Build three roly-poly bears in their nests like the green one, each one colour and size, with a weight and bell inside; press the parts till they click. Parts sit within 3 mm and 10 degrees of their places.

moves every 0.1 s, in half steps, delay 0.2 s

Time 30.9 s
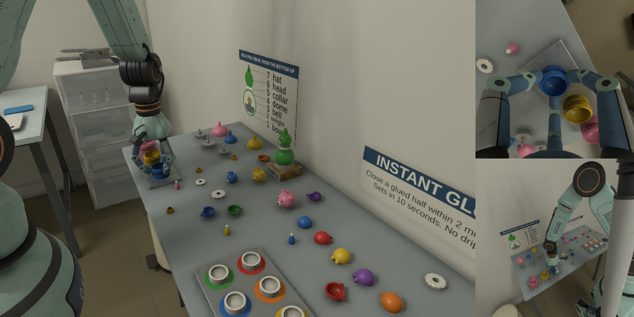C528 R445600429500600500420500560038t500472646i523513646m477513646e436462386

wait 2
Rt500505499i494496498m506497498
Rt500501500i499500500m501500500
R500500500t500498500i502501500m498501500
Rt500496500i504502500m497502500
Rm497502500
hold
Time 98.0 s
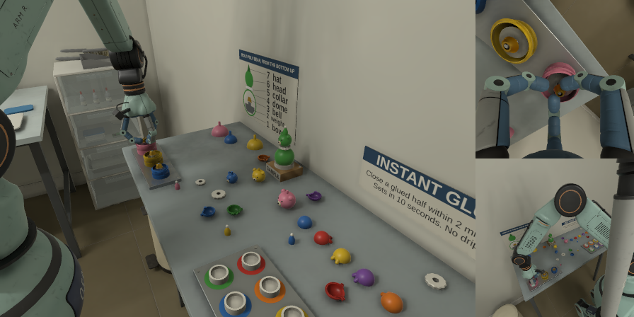C528 R427598463505600495432507573022t500481632i516509632m483509632e425473405

R500498500
hold
R500498500
R500496500
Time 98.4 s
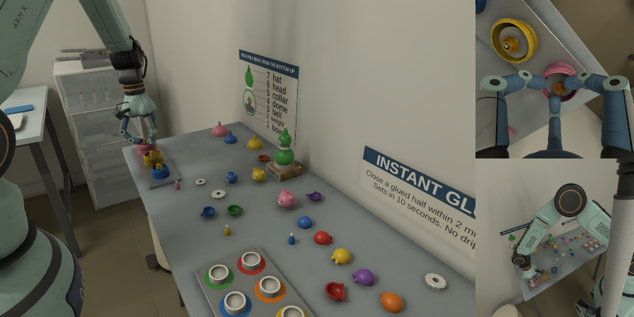C528 R427597463505600495432507573027t500479632i519511633m482511633e425473404

R500492500
R500488500t500502500i498498500m502499500
R500484500t500503499i497498498m503498498
R502480502t500502500i498499500m502499500
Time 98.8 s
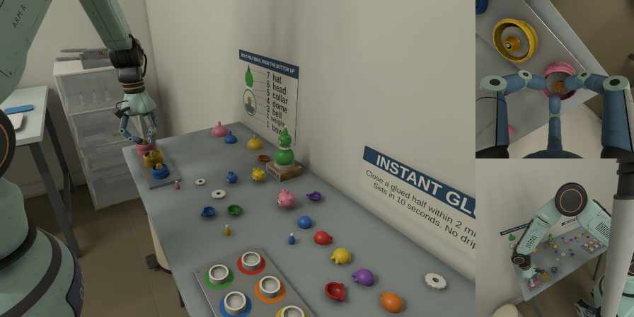C528 R427595463505600495432507573025t500479632i518510633m482510632e425472404

R513482508t500502500i498499499m502499499
R529486518t500500501i500500501m500500501
R547492534500500502500
R565498548503500504500
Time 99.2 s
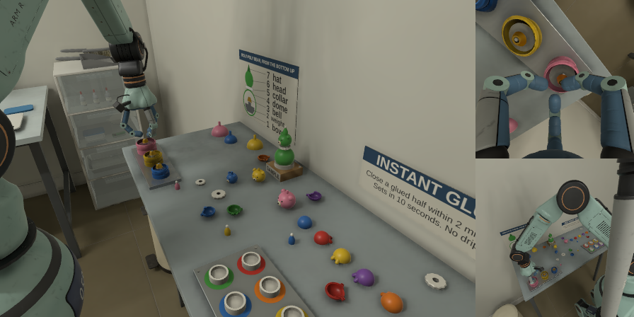C528 R430592465505600495432507573021t500481632i516509632m484509632e426472403

R580502556
R587506561502500502500
R590508564504500501500
R590510564504500501500
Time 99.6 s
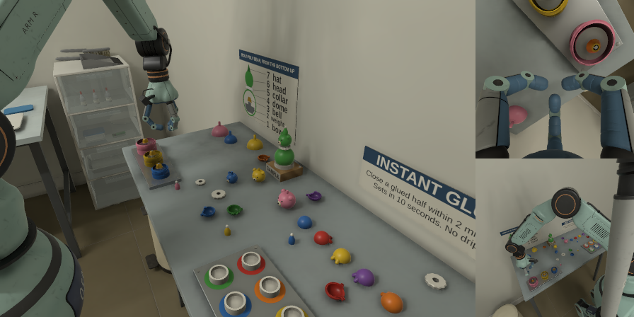C528 R447592477502600496432505573022t500481633i516510633m484509633e433480408

R592510564
R590510564504500501500
R581510560
R572508551504500499500
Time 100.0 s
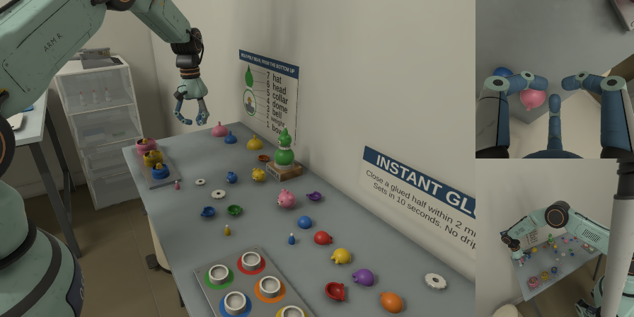C528 R466594491501600498432502573022t500481633i516510633m484509633e442497416

R552506537
R532504524502502500500
R516502512
R507500505502500500500
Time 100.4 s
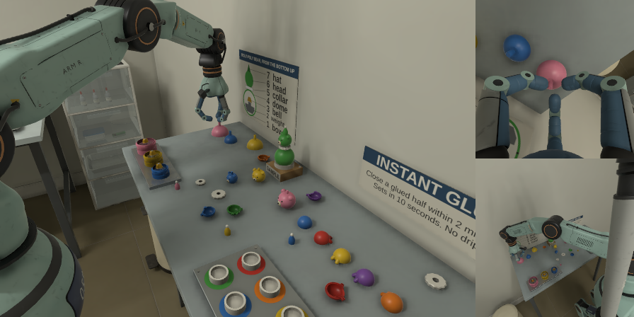C528 R478595499500600499432501573022t500481633i516510633m484509633e446515421

hold
hold
R500506502
R500510502t500501500
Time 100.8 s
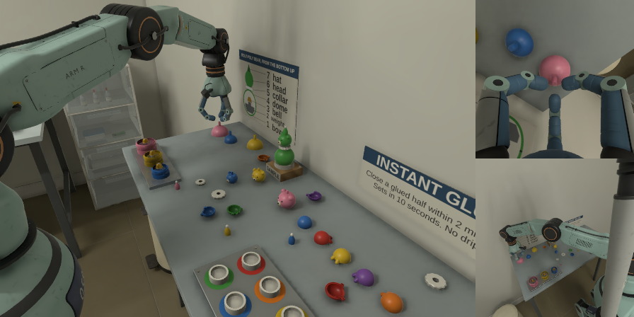C528 R479595500500600500432500573022t500481633i516510633m484509633e447516421

R500516500t500502498i497498498m503498498
R500518500t500503500i497498500m502499500
R500518500t500502499i497498498m503498498
R500514500t500504498i494497497m506497497
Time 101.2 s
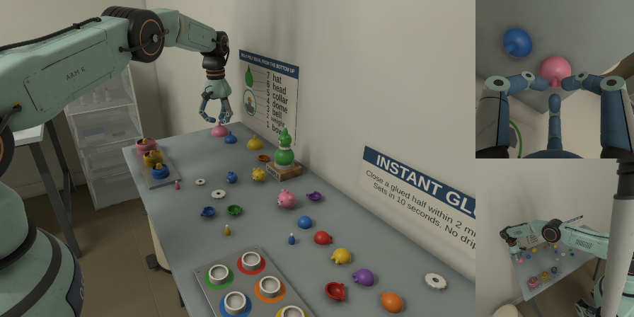C528 R479599500500600500432500573017t500483632i514508632m486508632e447518421

Rt500501500i499499500m501499500
Rt500502499i497498499m503498499
Rt500503501i498499502m502499502
Rt500503501m502499502
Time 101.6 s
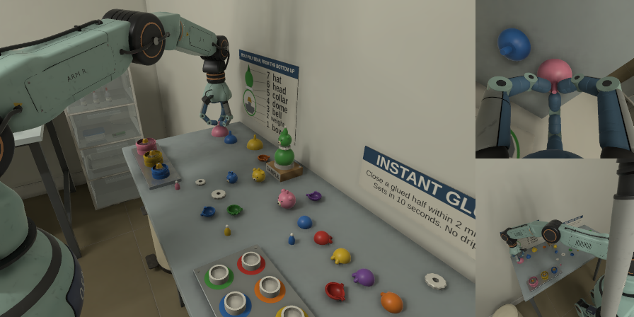C528 R479600500500600500432500573011t500485631i511506631m489506631e447519422

Rt500503502i497499502m502499502
Rt500504501i496498501m503498501
Rt500499500i500499500m504498500
Rt500501498i497498497m503498497
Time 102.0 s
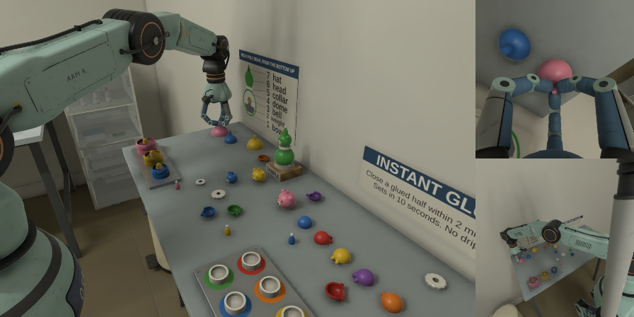C528 R479600500500600500432500573005t500489633i508505634m491505633e447519422

Rt500504496i494496494m506497494
Rt500506496i492496494m506497494
Rt500504498i494497496m505498497
Ri495497497
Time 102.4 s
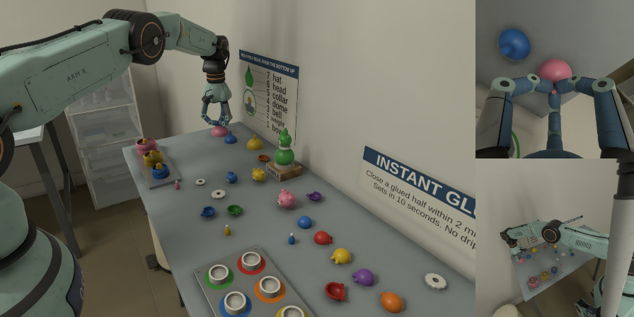C528 R479600500500600500432500573003t500489631i508505632m492504631e447519422

hold
hold
R500494500
R500486500t500504498i494496496m505497496
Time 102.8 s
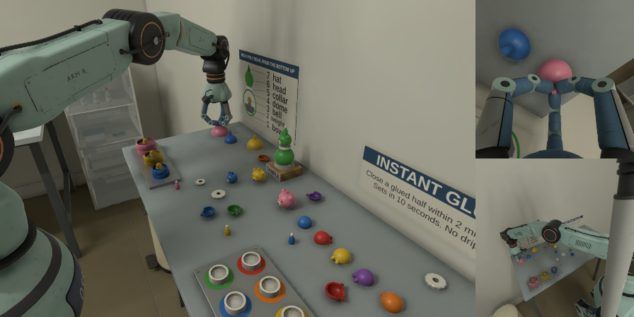C528 R479600500500600500432500573003t500489632i508505632m492505632e447519422

R498476500
R496468499
R484464490t500504497m506497496
R469462480t500505497i494496495
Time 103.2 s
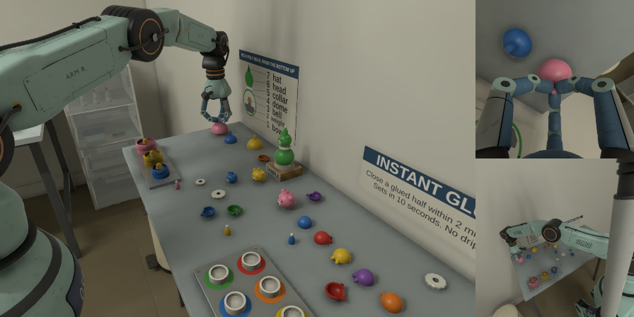C528 R478595500500600500432500573003t500489632i508505632m492504632e447516421

R446464463
R429470451m506496495
R416476445t500505497i493496495m507496495
R409482440i493495494
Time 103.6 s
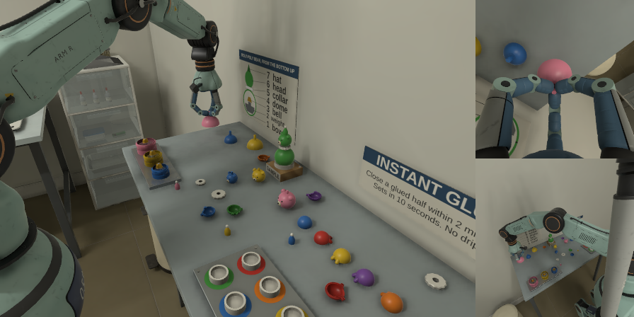C528 R468588493500600500432500573003t500490632i508505632m492504632e442495415

R407486438
R409488438
R406490436
R409490438
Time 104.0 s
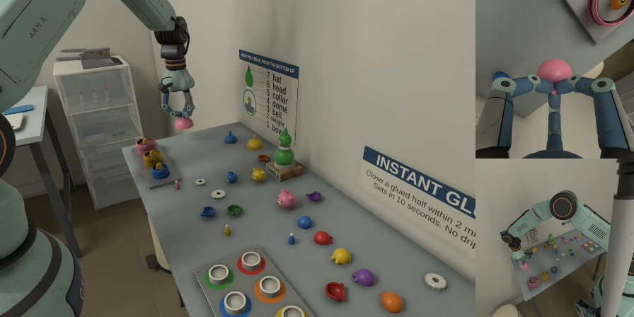C528 R445584478501600501432500573003t500490632i508504632m492504632e434477406

R418492445
R431496455
R451498468
R471498480
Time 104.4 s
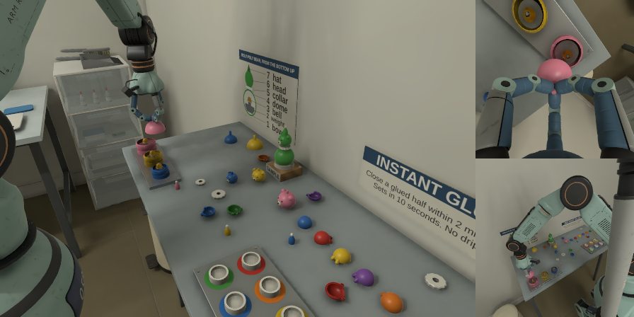C528 R429583467501600501432500573003t500490632i508504632m492504632e426467398

R486498490
hold
hold
hold
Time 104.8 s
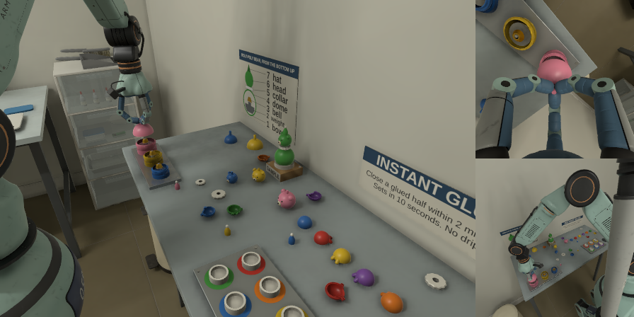C528 R425583464500600500432500573003t500490632i508504632m492504632e425466396

R500514502
R500528502
R500528500
R500520500
